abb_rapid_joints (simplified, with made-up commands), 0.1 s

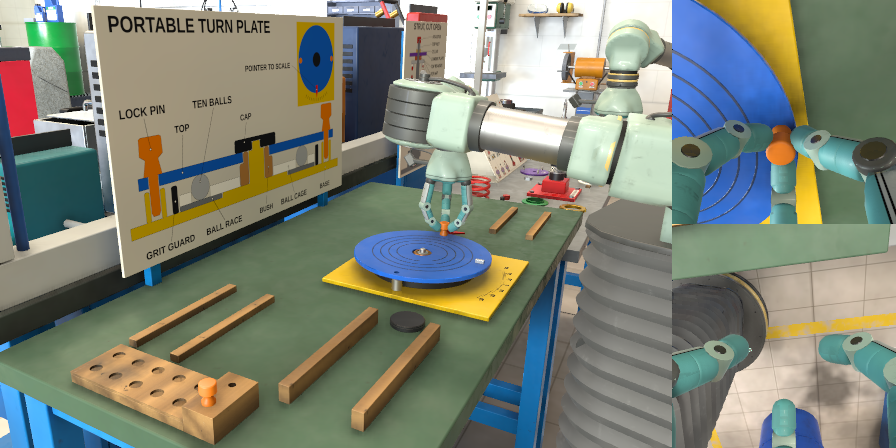R joints 115 68 -91 129 -114 126 -50, 342 -320 170, 0 0 -100, -38 -92 0, 54, tips 0 -35 147, 30 17 147, -30 17 147. L joints 97 19 -95 93 -117 105 -16, 507 54 66, 0 1 -100, 56 -83 -1, 15, tips 0 14 146, 15 -9 146, -13 -8 146. Torso joints 291. Base. Camera -113 993 424, 67 -68 -31, -71 -70 1
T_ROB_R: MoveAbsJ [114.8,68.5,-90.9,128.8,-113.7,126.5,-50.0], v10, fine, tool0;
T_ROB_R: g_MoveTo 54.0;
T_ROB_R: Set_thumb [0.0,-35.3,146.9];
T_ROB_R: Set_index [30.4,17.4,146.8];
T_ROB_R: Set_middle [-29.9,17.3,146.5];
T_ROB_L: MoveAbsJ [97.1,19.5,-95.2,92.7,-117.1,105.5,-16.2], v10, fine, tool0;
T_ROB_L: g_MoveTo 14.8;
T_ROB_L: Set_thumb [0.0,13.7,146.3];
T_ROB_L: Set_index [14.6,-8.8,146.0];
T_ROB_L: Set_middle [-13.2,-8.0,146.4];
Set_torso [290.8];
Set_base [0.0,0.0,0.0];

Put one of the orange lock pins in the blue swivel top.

T_ROB_R: MoveAbsJ [114.8,68.4,-90.9,128.8,-113.7,126.5,-50.0], v10, fine, tool0;
T_ROB_R: g_MoveTo 54.1;
T_ROB_R: Set_thumb [0.0,-35.4,147.2];
T_ROB_R: Set_index [30.8,16.7,147.2];
T_ROB_R: Set_middle [-30.1,17.5,146.6];
T_ROB_L: MoveAbsJ [97.0,19.5,-95.3,92.7,-117.1,105.4,-16.2], v10, fine, tool0;
T_ROB_L: g_MoveTo 18.5;
T_ROB_L: Set_thumb [0.0,16.7,146.3];
T_ROB_L: Set_index [16.7,-9.8,146.0];
T_ROB_L: Set_middle [-15.2,-9.0,146.4];
Set_base [-0.1,0.0,0.0];
